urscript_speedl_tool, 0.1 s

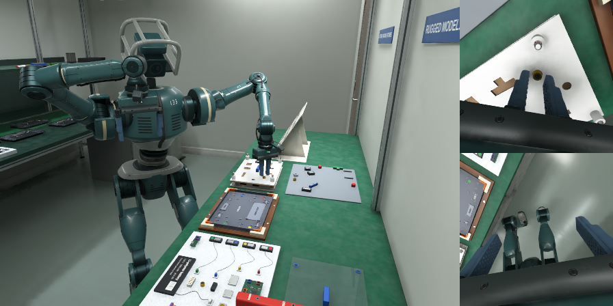R -278 271 978, 0 100 0, -88 0 -48, 110. L 160 555 1360, 0 100 0, -87 0 -49, 22. Base. Camera 616, 0 32 95, 100 0 0

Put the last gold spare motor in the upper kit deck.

speedl(in_tool([0.000, 0.000, 0.000, 0.00, 0.00, 0.00]), a=5) # right
rq_move(0) # right
speedl(in_tool([0.052, -0.188, 0.003, 0.00, 0.00, 0.00]), a=5) # left
rq_move(204) # left
set_base([0.000, 0.000, 0.00])
